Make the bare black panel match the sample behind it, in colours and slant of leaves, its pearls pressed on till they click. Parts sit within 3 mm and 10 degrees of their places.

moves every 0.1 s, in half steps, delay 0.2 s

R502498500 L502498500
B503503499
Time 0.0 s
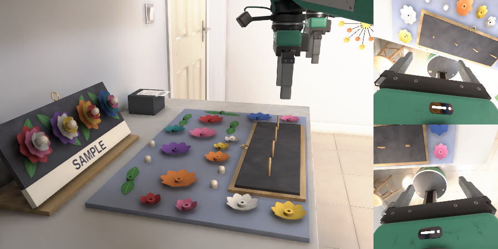C519 R600548540500600500518500598110e645505620 L552547443500600501518499598110e596507361

B510510495
B520520490
B530529486
B537536483
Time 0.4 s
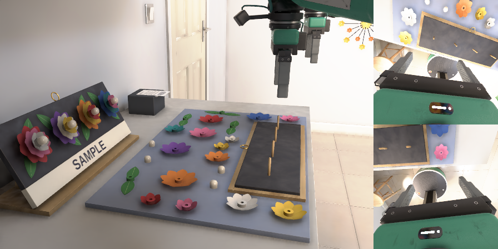C519 R597548539499600500520500598110e642505617 L548547443499600500519500598110e589507359

B541540481
B544542479
B544541479
B540538482
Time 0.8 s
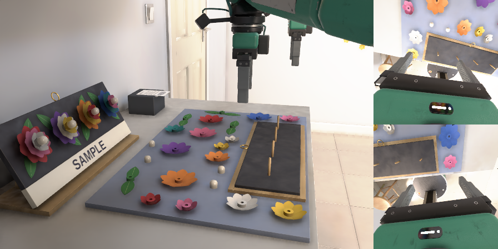C519 R580548531500600500525500597110e630505608 L525548438500600501525499597110e562507353

B533533485
B525525488
B516516492
hold
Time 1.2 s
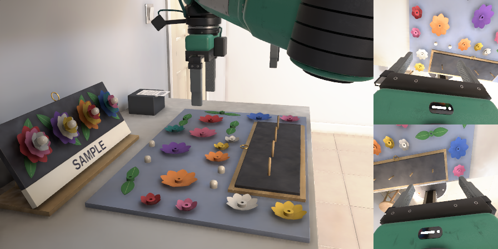C519 R566548526500600500529500596110e621504601 L507548435500600501529499596110e544507349

hold
hold
hold
hold
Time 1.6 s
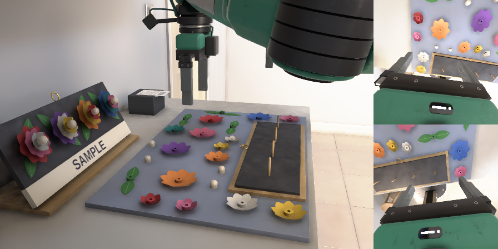C519 R565548526500600500530500595110e618504599 L505547435500600501530500595110e537507348

R496504501500506500460 L500500498
R494510503500514500460
R489522506500524500460
R483532506500532500460
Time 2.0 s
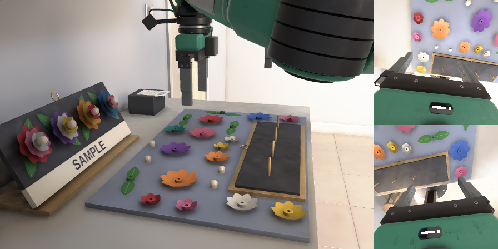C519 R563549526500600500535500594084e618505599 L505547435500600501530499595110e537507348

R477536509500536500462
R475538510500536500500
R475538510500536502500
R477538509500538502500
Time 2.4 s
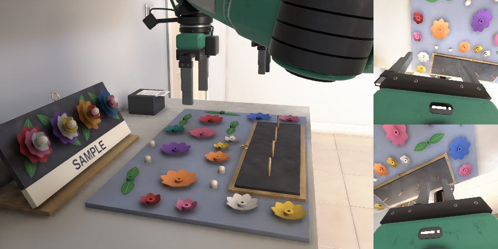C519 R558557528501600500557499582031e617509599 L505547435500600501530499595110e537507348

R477540509500538500500
R477540509500536500500
R475538508500536500500e489512495
R475538510500536502500
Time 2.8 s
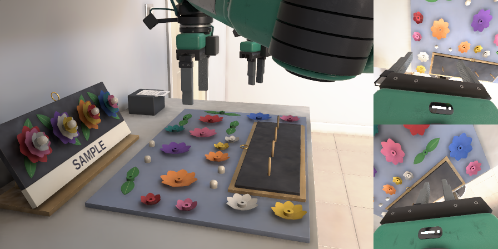C519 R553566530501600500578499563031e615513598 L505547435500600501530499595110e537507348

R477538509500538502500
R479538509500536500500
R477538509500536500500
R477540509500538500500
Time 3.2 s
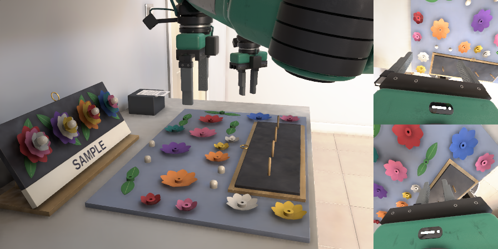C519 R548575532500600500592500539031e613516597 L505547435500600501530499595110e537507348

R477540507500538502500
R477540507500536502500
R479540509500536500500 L502498500
R481540509500536500500
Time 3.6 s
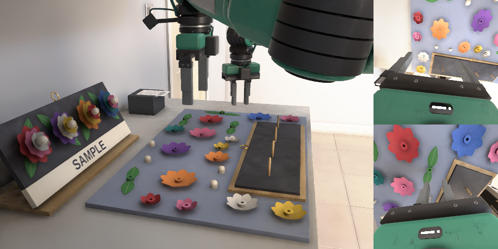C519 R543583534500600500599500515031e611519596 L505547435500600501530499595110e537507348

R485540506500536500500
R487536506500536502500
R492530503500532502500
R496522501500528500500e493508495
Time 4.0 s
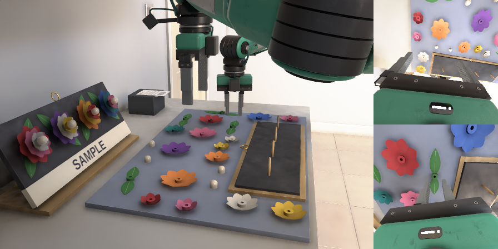C519 R538593536501600500599499484031e609525594 L505547435500600501530499595110e537507348

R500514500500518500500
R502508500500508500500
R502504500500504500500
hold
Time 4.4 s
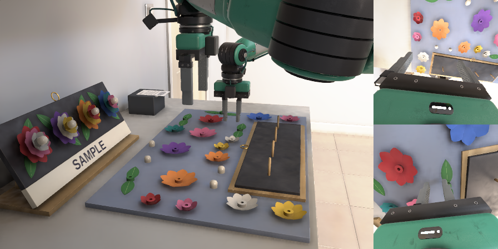C519 R538597536501600500595499470031e608526594 L505547435500600501530499595110e537507348

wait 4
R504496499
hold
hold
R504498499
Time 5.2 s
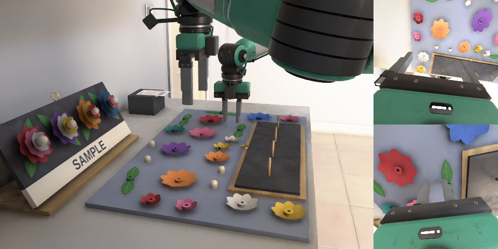C519 R538597536501600500595499469031e608526594 L505547435500600501530499595110e537507348

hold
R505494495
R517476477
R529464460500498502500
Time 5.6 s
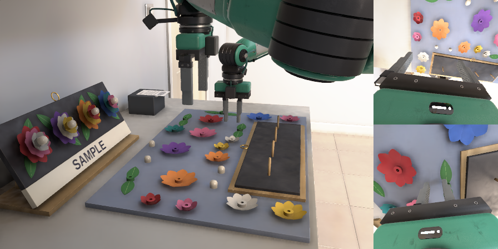C519 R538597536501600500595499469031e608526594 L505547435500600501530499595110e537507348

R527490462
R519526475
R509528489
R504510497
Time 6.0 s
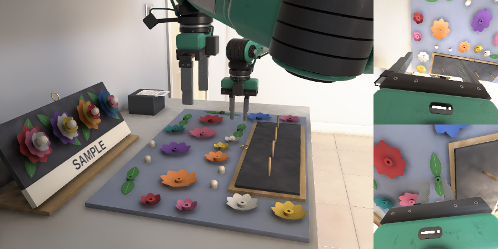C519 R543594529499600500595501470031e608525594 L505547435500600501530499595110e537507348

hold
hold
R502500500
R502504500
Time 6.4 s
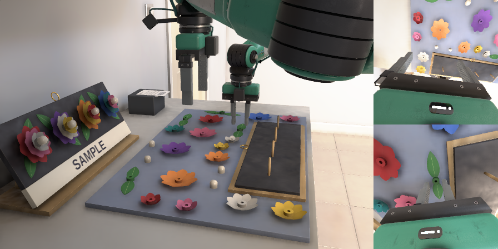C519 R543597528500600500595500470031e607527593 L505547435500600501530499595110e537507348

R502508500
R502510500
R502510500
R502508500
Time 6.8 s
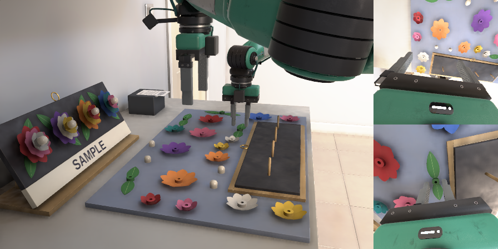C519 R543599528500600500595500470031e607528593 L505547435500600501530499595110e537507348

R502508500500502500500
R502510500
R502508500
R502504500
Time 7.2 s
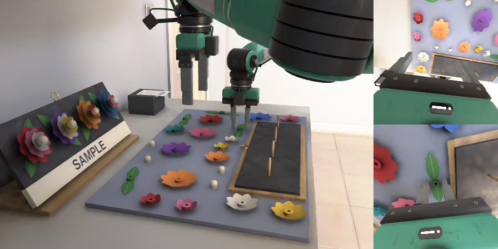C519 R543601528500600500595500469031e607529593 L505547435500600501530499595110e537507348

hold
hold
R502498500500500500484
hold
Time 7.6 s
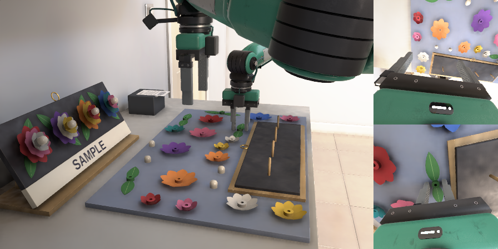C519 R543602528500600500595500469031e607529593 L505547435500600501530499595110e537507348

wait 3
R502498500500500500496
hold
hold
R500490500 L500508502500498500483
R502478500 L496520503500494500500
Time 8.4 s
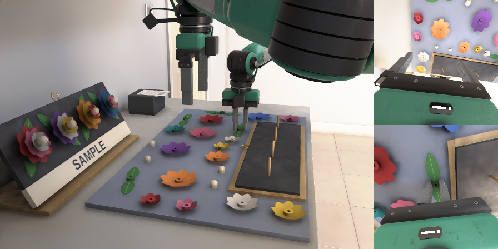C519 R543602528500600500595500469018e607529593 L505547435500600501530499595110e537507348

R504462497500498500500 L493536505500490500500
R507448493500494500500 L489552508500486500500
R514444482500486500500 L487560510500484500500
R520448473500476500500e491474495 L485562508500484500500
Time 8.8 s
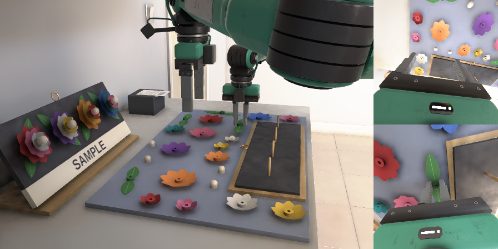C519 R544594527500600500596500471018e607526593 L503555436500600501523499597093e536511349

R525456462500468500500e487476492 L485562508500484502500
R528466456500464500500e482480488 L485564508500484502500
R532476451500464500500 L487564510500484500500e492526517
R535480447500462500500 L485564510500484500500
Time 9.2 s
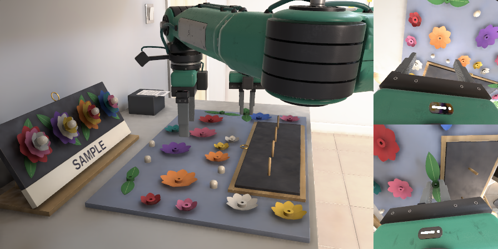C519 R548586521500600500599500489018e606522593 L499567438500600500512500599093e535515351

R535484447500462500500 L485562510500484500500
R535490447500462500500 L487564508500484502500
R533492445500462500500 L489560506500484502500
R535494447500464500500 L493554505500484500500
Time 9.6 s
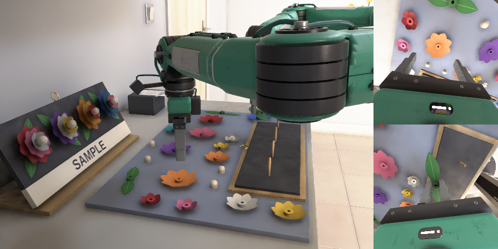C519 R555582508500600500598500521018e600519588 L495584441500600500498500600093e534522355

R534498451500464500500 L497544505500486500500
R530504455500464500500 L498534502500488502500
R523510464500466500500 L500522500500492502500
R517514475498472500500 L502512500500496500500
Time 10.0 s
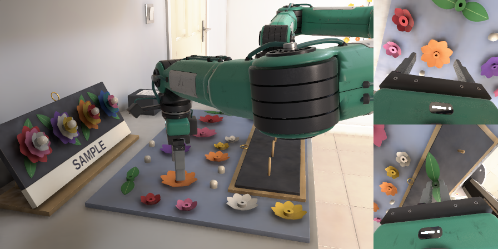C519 R562582497500600500588500547018e594519583 L494594441500600500488500599093e533528357

R511514488498482500500 L502504502e495498511
R506510497500490500500
R502504500
hold
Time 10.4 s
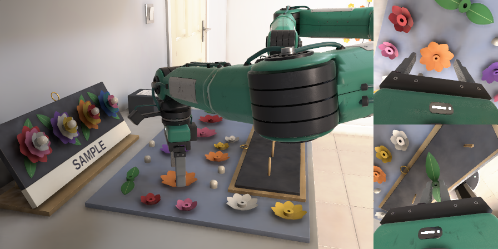C519 R564585494500600500580500560018e593521581 L493596442500600500486500599093e533528358

hold
L502498500
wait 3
L504496501
hold
hold
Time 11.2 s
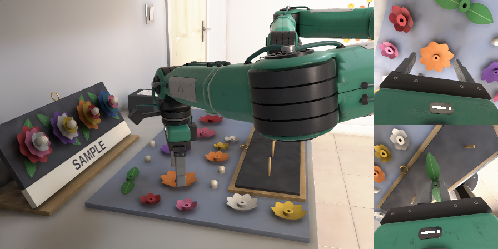C519 R564585494500600500580500560018e592521581 L494596441500600500486500599093e533528358

hold
R502502500
R502506500 L502502500
R502508500 L502504500
R502508500 L502504502
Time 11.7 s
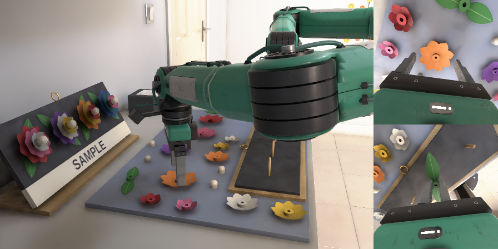C519 R564585494500600500580500560018e592521581 L494596442500600500486500599093e533528358

R502510500 L502504502
R502510500 L502508500
R502510500 L502510500
R502508500 L502510500
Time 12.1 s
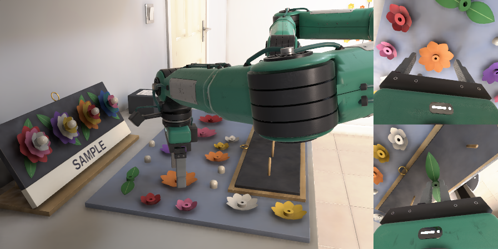C519 R564588494500600500580500560018e592523581 L494597442500600500486500599093e533528358

R502508500 L502506500500498500486
R502510500
R502510502 L502498502500500502500
R502510502
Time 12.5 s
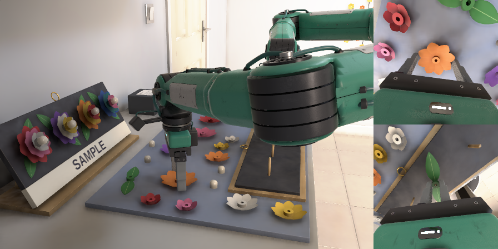C519 R564590494500600500580500560018e592524581 L494600442501600500485500599082e533529358

R502510500
R502510500
R502508500
R502508500
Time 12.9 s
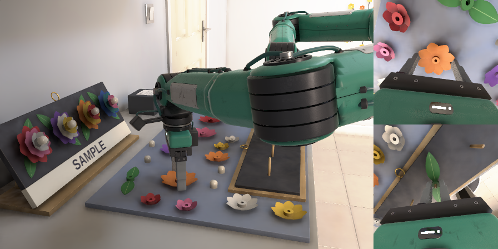C519 R564593494500600500580500560018e592526581 L494600442500600500485500599081e533530358

R502510500
R502510500
R502508500
R502508500
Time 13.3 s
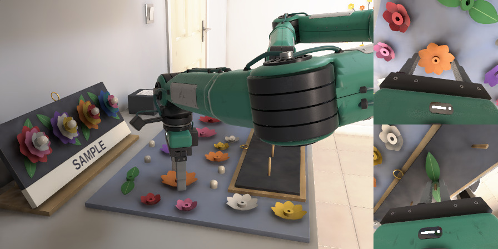C519 R564595494500600500580500560018e592527580 L494599442500600500485500599081e533530358

R502510500
R502510500
R502506500500500500510
R502502500500500500509
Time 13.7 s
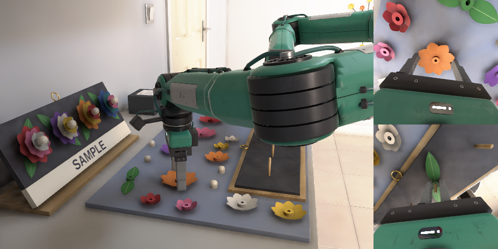C519 R564597494500600500580500560018e592528580 L494599442500600500485500599081e533530358

hold
hold
R502498502
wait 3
R502484500 L502484500
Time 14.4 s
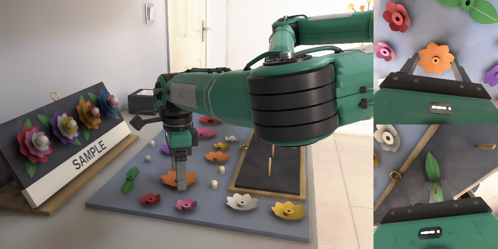C519 R564598494500600500580500560027e592529580 L494599442500600500485500599081e533530358

R500466500 L504470501
R499440504500502500500 L520456513
R492426513500508500503e508458513 L538450527
R467442537500516500500e517464520 L556456543
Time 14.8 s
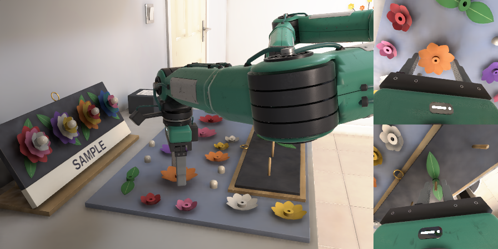C519 R563593494500600500580500560027e592527580 L494596442500600500485500599081e533528358

R444472560500520500500e526484527 L568470551498502500500
R431494572498524500500e525494523 L572482555
R429504572498526500500e523500519 L572484555500502498500e487494540
R429506572500526500500 L572484553e489494538
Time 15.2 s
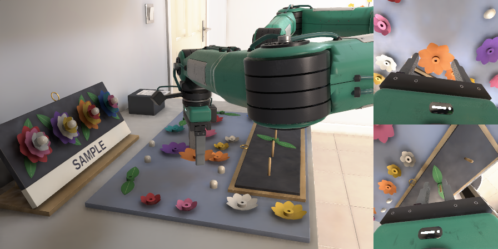C519 R552583505500600499588500548030e597520586 L509587453499600499486500599081e531525363

R431506570500524500500 L572484553500502500500e488496546
R431508570500524502500 L572486553500502500500e489498550
R431510572500526502500 L572486553
R429508572502526500500 L574486552502502500500
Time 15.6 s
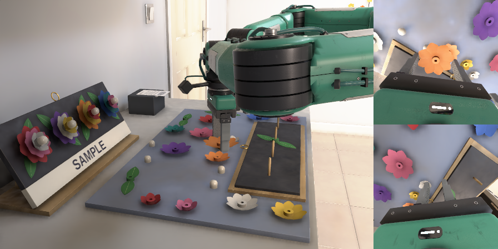C519 R537585521500600499595500530030e600520588 L524585464500600499487501599081e529523372

R431508570502526500500 L574486552
R429508569500526502500 L572484553500502500500
R429510570500524502500 L572486553
R429510570500524500500 L574486554500502498500e498496571
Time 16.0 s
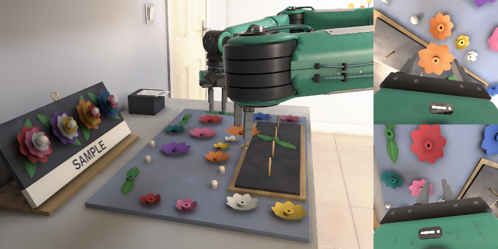C519 R521587537500600499599500511030e599522587 L540582476500600500489500599081e527523384

R431510568500526500500 L572488551e499492567
R436512563502526502500 L569492547502502500500
R443518556502524502500 L563498544
R457522540500522502500 L549504536500502500500
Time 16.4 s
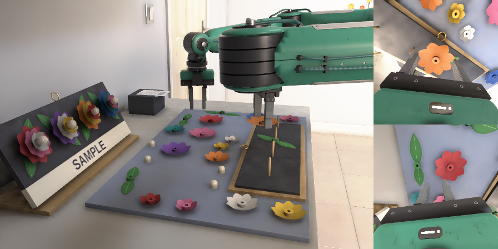C519 R507590553501600499600499492030e594524582 L555580487500600500490500599081e527522399

R471528524500518502500 L536512523
R485526510502512502500 L520514511
R496518501502508500500 L508512503
R500508498 L504508499502502500500
